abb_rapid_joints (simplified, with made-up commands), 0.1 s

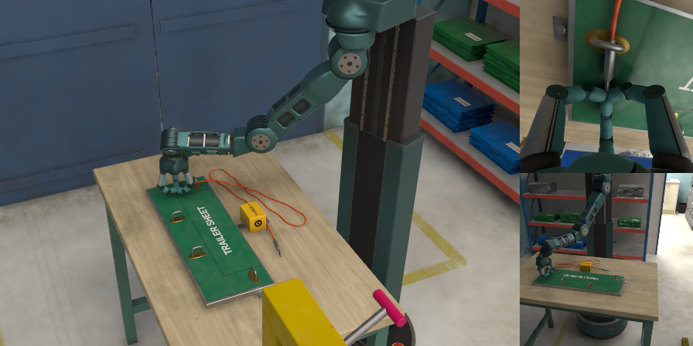R joints 46 37 54 -40 -85 -97, 386 -411 842, 0 0 -100, 60 80 0, 2, tips 0 -10 136, 9 5 136, -7 4 135. Torso joints 720. Base. Camera 1452 1102 2148, -57 -60 -56, -73 69 0
MoveAbsJ [45.5,37.1,53.9,-39.5,-85.1,-97.3], v10, fine, tool0;
g_MoveTo 1.7;
Set_thumb [0.0,-9.7,136.1];
Set_index [8.6,5.0,136.5];
Set_middle [-6.7,3.9,134.6];
Set_torso [720.3];
Set_base [0.0,0.0,0.0];

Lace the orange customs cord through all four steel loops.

MoveAbsJ [44.1,32.4,62.5,-38.1,-82.8,-106.5], v400, fine, tool0;
g_MoveTo 0.0;
Set_thumb [0.0,-2.7,131.2];
Set_index [-2.4,-1.0,127.5];
Set_middle [0.0,0.0,129.7];
